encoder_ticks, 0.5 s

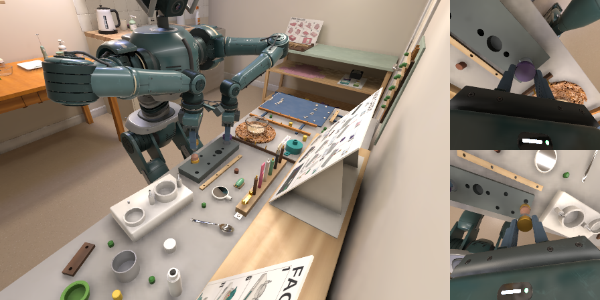R joints 113 49 -112 137 -82 76 -127, 299 -162 160, -1 0 -100, 52 -86 -1, 28. L joints 99 25 -117 130 -100 67 136, 285 68 66, 1 -1 -100, -50 86 -2, 40. Torso joints 363. Base. Camera 741 -650 605, -44 68 -59, 82 57 4
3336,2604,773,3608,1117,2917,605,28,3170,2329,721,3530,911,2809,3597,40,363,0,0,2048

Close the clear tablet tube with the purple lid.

3336,2604,774,3607,1117,2917,604,0,3153,2324,708,3524,886,2802,3604,30,363,0,0,2048
